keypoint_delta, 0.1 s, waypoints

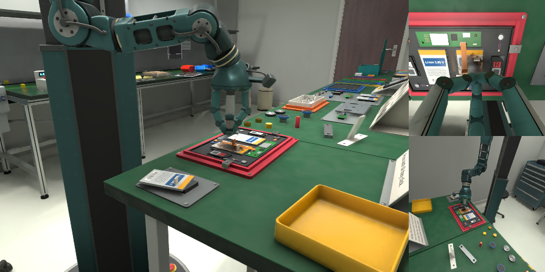R 61 187 628, 0 100 0, -92 0 -40, 0, tips 0 -8 151, 7 4 151, -8 5 152. Base. Camera 1054, 0 31 95, 100 0 0

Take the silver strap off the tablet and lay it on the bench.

R532498431497501499505501503t500507496i493496496m509495495 B501500500
